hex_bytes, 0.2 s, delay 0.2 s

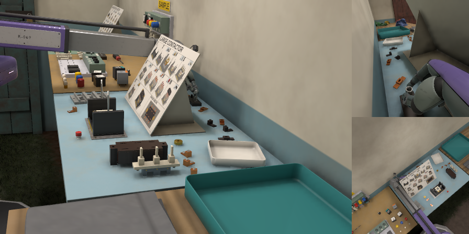R 101 425 1510, 61 75 -26, -38 -1 -92, 0, tips 16 37 121, 16 64 122, 7 33 78, -8 29 70, -17 31 60. Base. Camera 479, 2 34 94, 100 -5 0

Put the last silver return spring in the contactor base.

8707EF7138157F17ECFEA8008008008008008008018077F08027FE7F0800800800800800800
